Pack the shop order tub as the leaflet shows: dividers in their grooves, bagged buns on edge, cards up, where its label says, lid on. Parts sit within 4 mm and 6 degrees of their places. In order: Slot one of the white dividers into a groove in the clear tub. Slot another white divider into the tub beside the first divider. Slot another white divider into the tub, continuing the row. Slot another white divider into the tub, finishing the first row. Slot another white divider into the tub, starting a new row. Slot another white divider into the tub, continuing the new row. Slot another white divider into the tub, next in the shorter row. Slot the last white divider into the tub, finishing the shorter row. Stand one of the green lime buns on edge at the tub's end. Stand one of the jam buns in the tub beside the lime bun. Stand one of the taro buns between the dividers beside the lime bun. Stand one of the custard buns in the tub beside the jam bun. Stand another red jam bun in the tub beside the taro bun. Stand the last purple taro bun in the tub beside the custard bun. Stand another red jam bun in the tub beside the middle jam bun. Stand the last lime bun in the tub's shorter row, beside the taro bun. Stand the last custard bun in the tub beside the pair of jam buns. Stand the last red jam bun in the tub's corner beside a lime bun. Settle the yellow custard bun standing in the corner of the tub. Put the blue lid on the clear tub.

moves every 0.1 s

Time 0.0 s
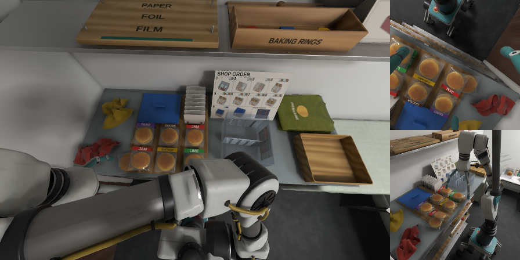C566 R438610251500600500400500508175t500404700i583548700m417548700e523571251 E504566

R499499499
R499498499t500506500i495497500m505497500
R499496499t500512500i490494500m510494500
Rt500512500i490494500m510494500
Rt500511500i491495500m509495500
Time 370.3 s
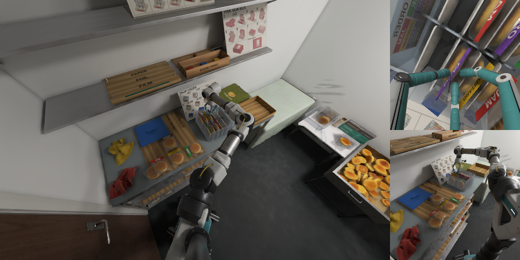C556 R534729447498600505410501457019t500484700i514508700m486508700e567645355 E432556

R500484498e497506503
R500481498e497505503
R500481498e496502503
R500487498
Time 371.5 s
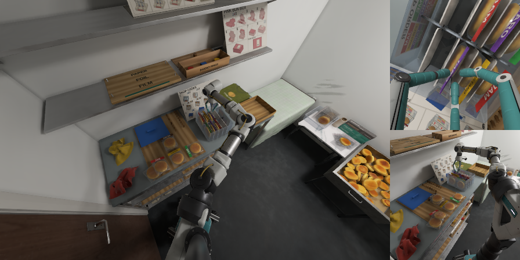C556 R535724447497600505409500460020t500484700i514508700m486508700e567645354 E432556

R500516499
R500515499
R500509498
R500504498
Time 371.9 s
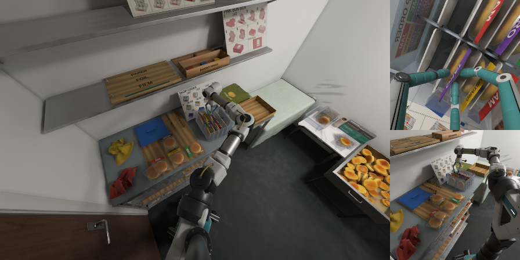C556 R535729447498600505408500461020t500484700i514508700m486508700e567645355 E432556

hold
hold
hold
Rt500504500i497498500m503498500
Rt500506500i495497500m505497500
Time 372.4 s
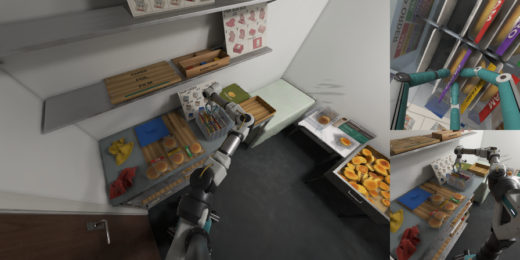C556 R535730447498600505408500461018t500484700i513508700m487508700e567645355 E432556

Rt500506500i495497500
Rt500503499i498499499m502499499
Rt500504498i496497498m504498498
Rt500504499i496498499m504498499
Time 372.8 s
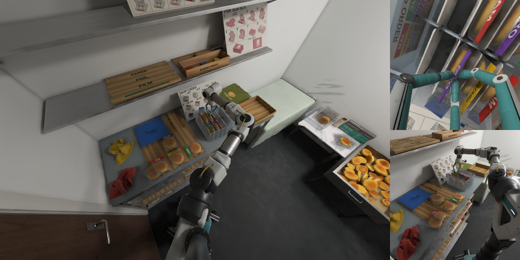C556 R535730447498600505408500461005t500491699i508505699m492505698e567645355 E432556

hold
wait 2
R500496498
R500493499
R499490499501499500500
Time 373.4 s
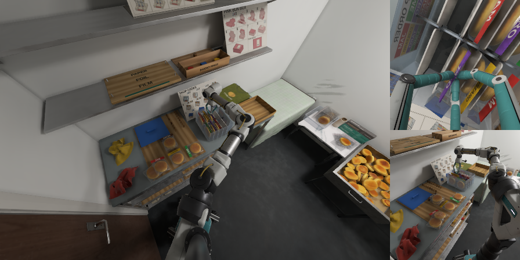C556 R535729447498600505408500461004t500492699i507505699m493505699e567645355 E432556

R499489499501498500500m500499500
R499490500500497500500t500502500i499498500
R500492500500496500500
R499495500500496500500
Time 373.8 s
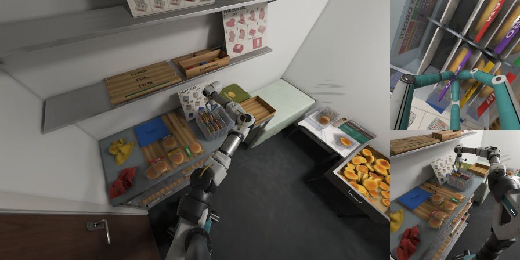C556 R535726448497600506409500458005t500492700i508505700m493505699e567645355 E432556

R499497500500496500500i498498499
hold
hold
hold
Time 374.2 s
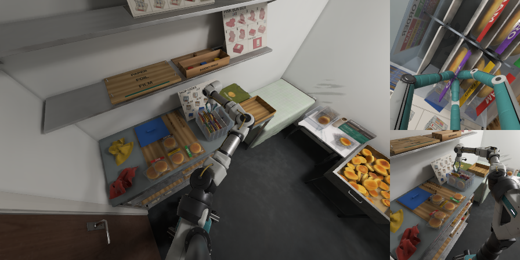C556 R535726448497600505411500455004t500492700i507505700m493505699e567645355 E432556

hold
hold
hold
hold
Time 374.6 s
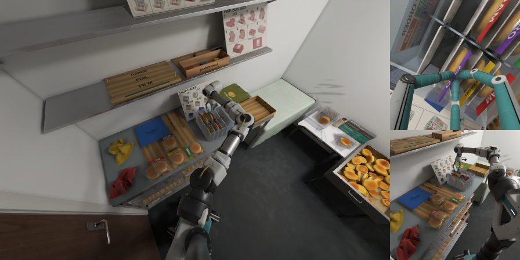C556 R535726448497600505411500455004t500492700i507505700m493505699e567645355 E432556

hold
hold
hold
R500500498
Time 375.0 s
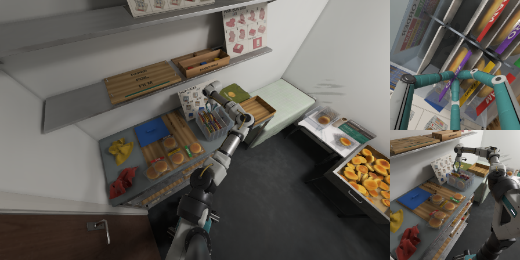C556 R535726448497600505411500455004t500492700i507505700m493505699e567645355 E432556

R500503499
R499505498
R499505498
R498504497
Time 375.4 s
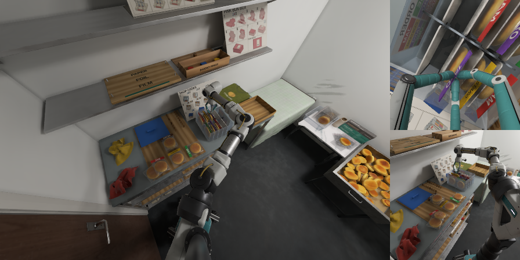C556 R535728448497600505411500455004t500492700i507505700m493505699e566645355 E432556

R497503497
R497502497
R497501497
R498500498
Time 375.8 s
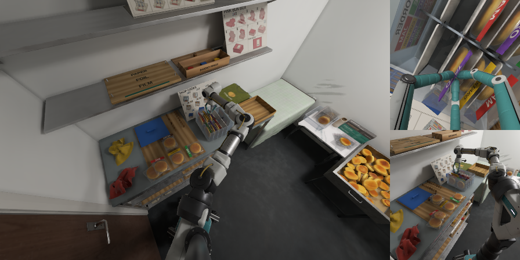C556 R534729447497600505411500455004t500492700i507505700m493505699e566645355 E432556

hold
hold
R500499498
hold
Rt500499499i501500499m499500500
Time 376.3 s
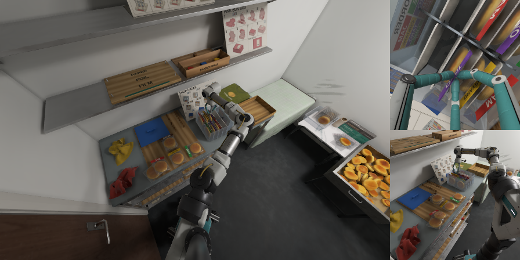C556 R534729447497600505411500455004t500492700i507505700m493505699e566645355 E432556

Rt500495499i505502499m495502500
Rt500492500i507503500m493503500
hold
hold
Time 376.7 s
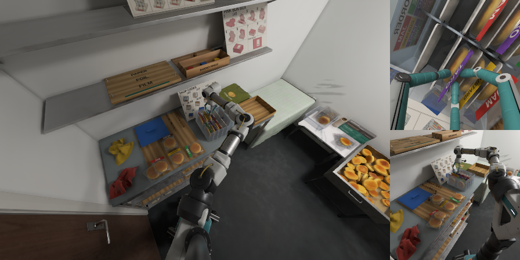C556 R534729447497600505411500455018t500484700i513508699m487508699e566645355 E432556

hold
hold
hold
R500496498
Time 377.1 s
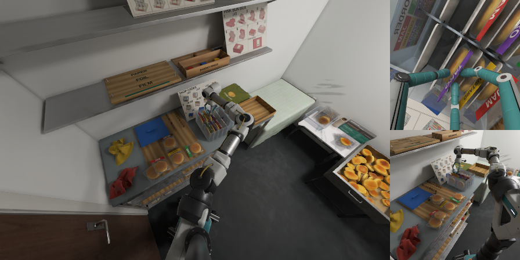C556 R534729447497600505411500455020t500484700i514508700m486508699e566645355 E432556

R500494498
R500489498
R500485498
R500481498
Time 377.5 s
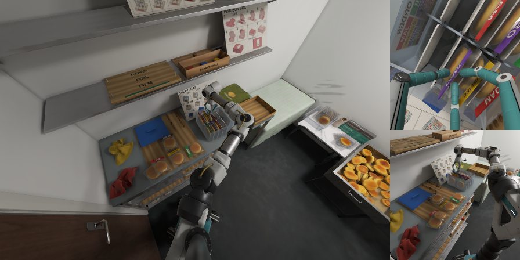C556 R534727447497600506411500455020t500484700i514508700m486508699e567645355 E432556

R500480498
hold
R500492498
hold
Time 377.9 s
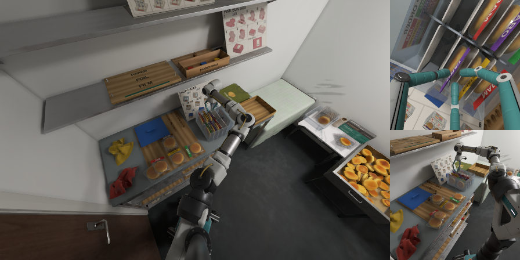C556 R534722447497600505411500455020t500484700i514508700m486508699e567644355 E432556

hold
hold
R498488496500501500500t500497500i503502500m497502500
R494479493500502500500t500491500i508504500m493504500
R485477482499507501500t500487500i512507500m488507500
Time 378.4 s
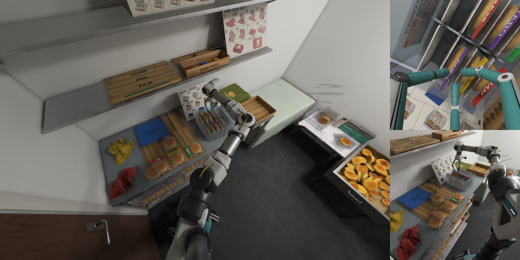C556 R533719446497600505410500456027t500480700i517510700m483510699e567644354 E432556

R474483471498512501500t500484500i514508500m486508500
R465492460497516502500t500484500i514509500m485509500e507500495
R458498454496518502500m490506500
R456502451495519502500
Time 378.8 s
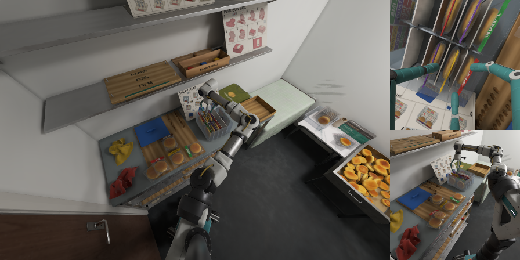C556 R522716435497600504404498471066t500460700i534520700m466520699e571643351 E432556

R455504450495520502500i502501500
R455505450495520502500
R456505450495520502500
R456506450494520502500e498502502
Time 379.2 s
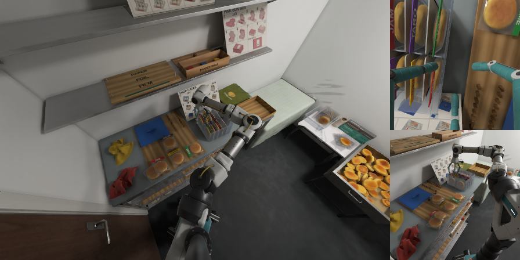C556 R507717419495600500400495495069t500459700i536521700m464521699e573641349 E432556

R456508450494520502500e497505504
R456509450494520502500
R456510450494520502500
R457510450494520502500
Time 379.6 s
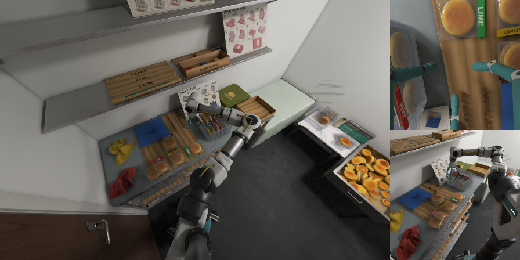C556 R491721402492600495402494519070t500459700i536521700m464521699e571642351 E432556

R457511450494520502500
R458512450494520502500
R458513450494519501500e487508512
R458514450493519501500
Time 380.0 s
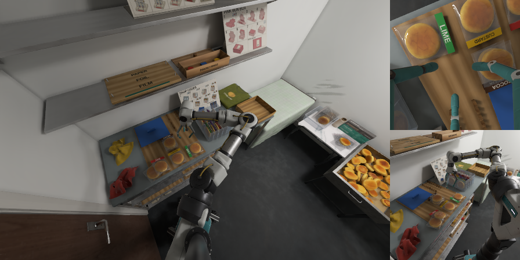C556 R478725387490599491408494539070t500459700i536521700m464521699e568643354 E432556

R458514450493519501500
R459515451493519501500
R459516450493519501500
R459517450493519501500
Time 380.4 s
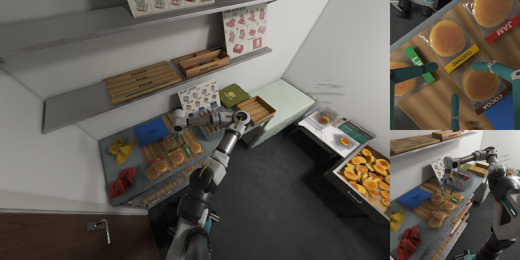C556 R464730371486598486419497559070t500459700i536521700m464521699e561646360 E432556

R459518450493519501500
R460518451493519501500
R460519450492519500500
R461518451492518500500
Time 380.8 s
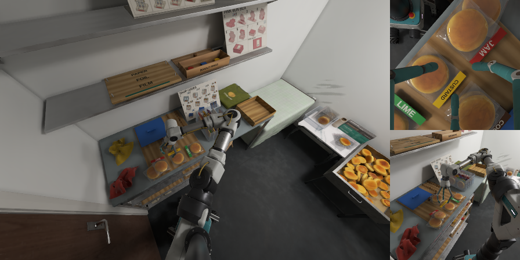C556 R448737352482597481437503577070t500459700i536521700m464521699e551650366 E432556

R463517454492517500500
R469513461494514500500
R477510470495511500500
R487505481
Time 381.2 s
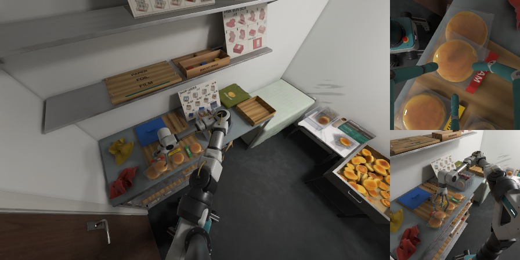C556 R436743338479595477451510587070t500459700i536521700m464521699e540656371 E432556

hold
hold
hold
R500499499
hold
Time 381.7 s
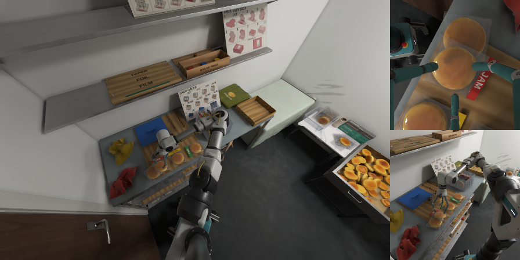C556 R435743336478595476453511588070t500459700i536521700m464521699e538657372 E432556

R499502498
R499508496
R497513494501501500500
R496516493
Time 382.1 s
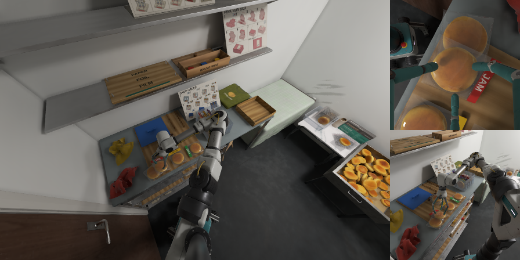C556 R434747335478595477454511588070t500459700i536521700m464521699e537658372 E432556

R495515495502501500500
R494512501503500498500
R492507508505500496500
R490504513507499494500
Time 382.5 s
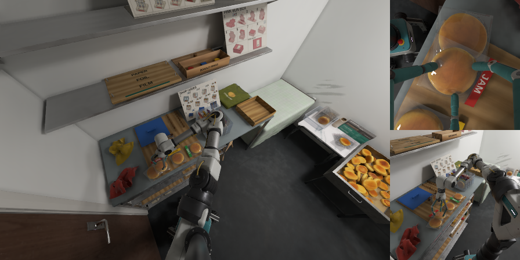C556 R432751337481596480454509588070t500458700i536521700m465519699e533661374 E432556

R488503516509499493500
R488503518509499492500
R488502518509499492500m499501500e472509504
R487501519508499493500t500503499
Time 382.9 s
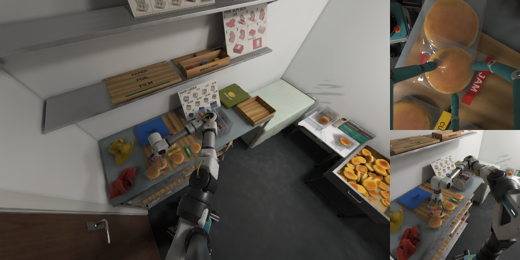C556 R429752344490599489453505588072t500456700i536521700m464521699e524665375 E432556

R487501519508498494500i498499500m501499500
R487501519507498494500t500507499i492496499m508495499
R487500518507498495500t500511499i486492498m514492498
R488498517506498495500t500514498i484491497m516491497
